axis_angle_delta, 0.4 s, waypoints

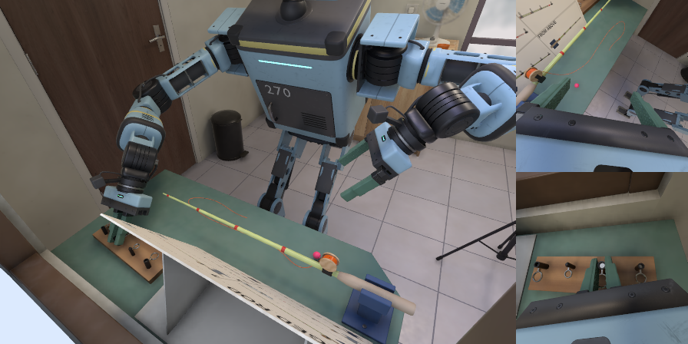R 717 -169 35, 69 11 -71, 17 -99 2, 12. L 402 281 189, 25 -62 -74, -93 -37 -1, 110. Base. Camera 875 386 562, -65 -46 -61, -54 84 -5

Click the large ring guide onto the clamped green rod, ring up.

right position: -0.5 -0.1 3.2; rotation: 0.61 0.58 -0.55 5.3; gripper: 0.0
base: 0.0 0.0 0.0
